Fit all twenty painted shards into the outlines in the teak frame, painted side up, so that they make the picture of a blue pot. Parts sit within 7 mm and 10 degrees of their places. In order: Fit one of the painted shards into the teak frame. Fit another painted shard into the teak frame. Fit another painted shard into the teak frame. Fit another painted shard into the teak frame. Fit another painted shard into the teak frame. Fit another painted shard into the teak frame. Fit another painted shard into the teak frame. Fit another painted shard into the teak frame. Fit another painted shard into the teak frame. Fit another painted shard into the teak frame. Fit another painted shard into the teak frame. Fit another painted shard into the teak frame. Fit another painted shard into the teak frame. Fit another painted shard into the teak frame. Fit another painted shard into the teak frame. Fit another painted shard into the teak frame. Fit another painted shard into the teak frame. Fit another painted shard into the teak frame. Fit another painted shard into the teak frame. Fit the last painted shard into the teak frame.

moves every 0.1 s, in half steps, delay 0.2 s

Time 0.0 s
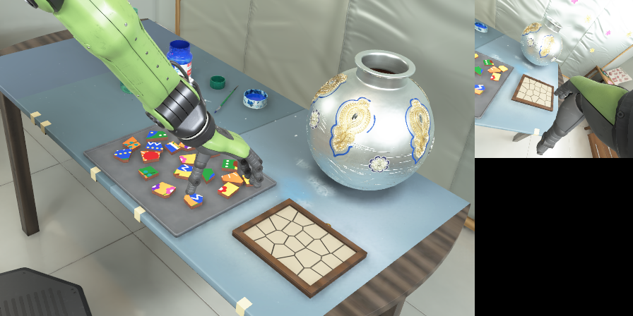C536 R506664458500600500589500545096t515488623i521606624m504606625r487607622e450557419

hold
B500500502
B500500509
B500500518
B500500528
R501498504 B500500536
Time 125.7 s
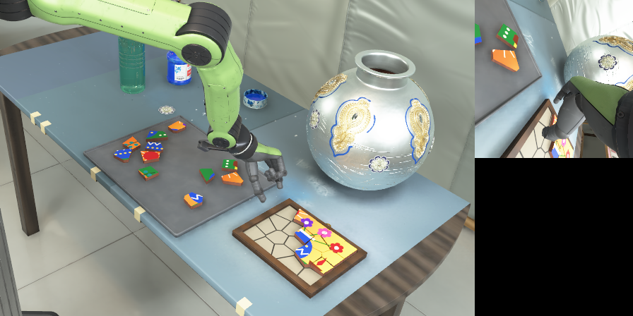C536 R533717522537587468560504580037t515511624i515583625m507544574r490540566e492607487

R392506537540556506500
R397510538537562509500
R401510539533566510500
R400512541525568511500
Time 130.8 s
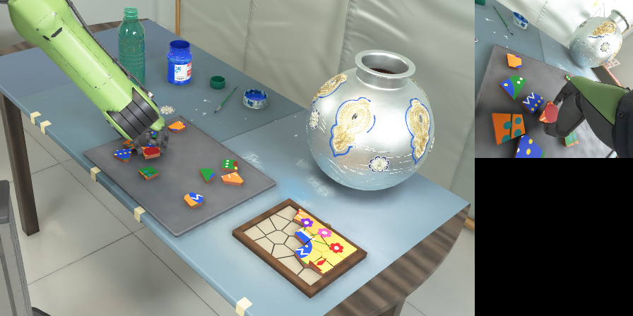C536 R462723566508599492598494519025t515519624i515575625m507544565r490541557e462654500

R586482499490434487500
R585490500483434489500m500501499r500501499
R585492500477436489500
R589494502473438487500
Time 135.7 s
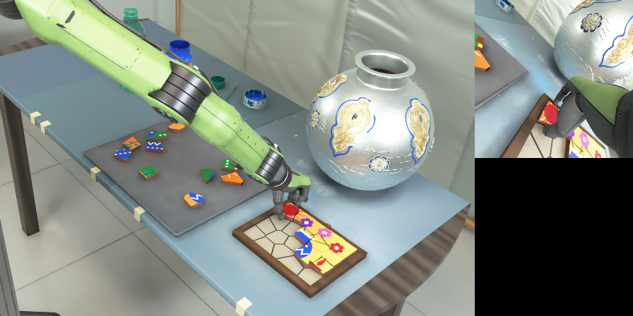C536 R548727518513599498566493575032t515514624i515579625m507544565r490542558e484628474

R500480500497500503500m500500506r500499505
R494472508494498503500t500497500i500503500r500499504
R472466542489486500500r500499503
R445466578484472499500m499500502
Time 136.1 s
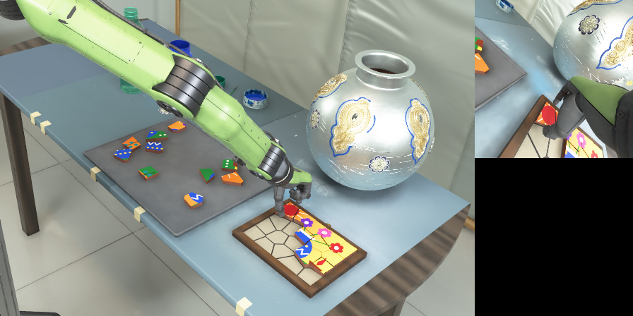C536 R549724518512599497566495575033t515514624i515580625m507544572r490541564e486625474

R425476595487466496500
R416488595494468492500m500500501
R415494590501474490500
R415494588508482492500
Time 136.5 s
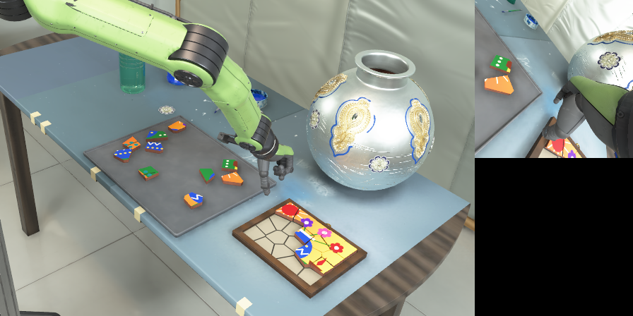C536 R534718536517598491548500588037t515511624i515583625m506544574r490540566e491612481

R414498586516494496500
R415500588520502500500
R416502589521508501500
R419502592520514503500
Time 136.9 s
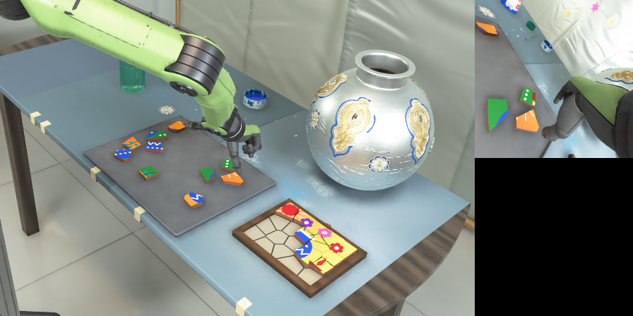C536 R518717553521598500542491591037t515511624i515583625m506544575r490540566e490618480

R421506593517518506500
R424508596514522509500
R425510597508522511500
R426510599503520514500
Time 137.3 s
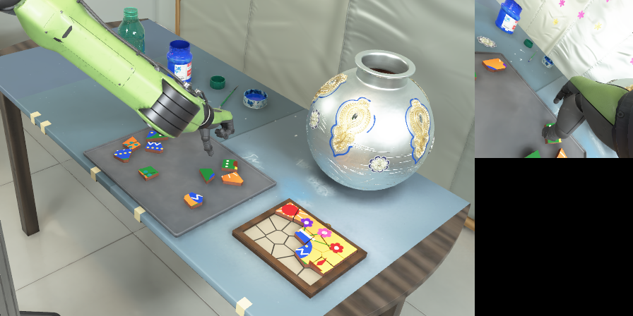C536 R500718572519598510552481584037t515511624i515583625m506544575r490540566e479639479

R426510599496520516500
R429510593489518517500
R438508576487512516500
R453504552489506511500
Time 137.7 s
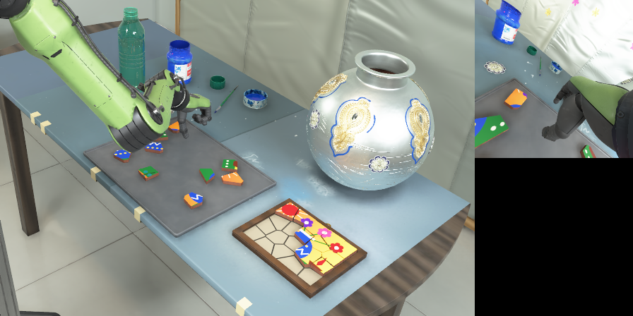C536 R482721595509599506567490573037t515511624i515583625m506544575r490540566e457663501

R475500525
hold
R500500500500500500500
hold
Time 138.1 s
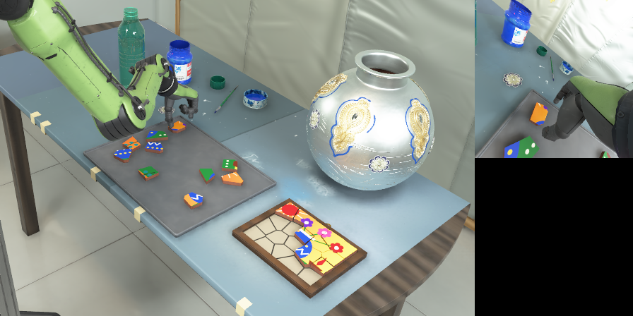C536 R475722602504600500569497572037t515511624i515583625m506544575r490540566e451665510

hold
R489514511503498503500
R482526521503496506500
R484526518
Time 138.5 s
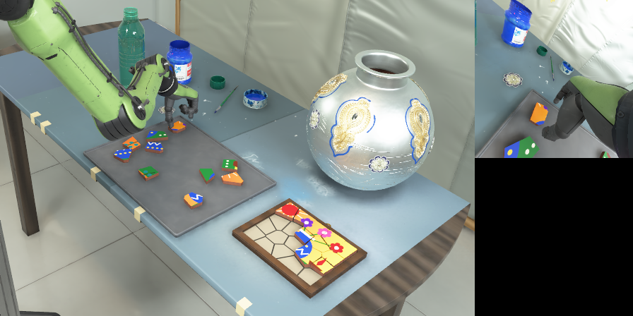C536 R474723603503600501569497572037t515511624i515583625m506544575r490540566e450665511

R494518508501498501500t500501500
R500516500501500501500t501505500i501495500m500500499
R500516497t500503500i500497500m499500500
R500512500t500511500i500489500
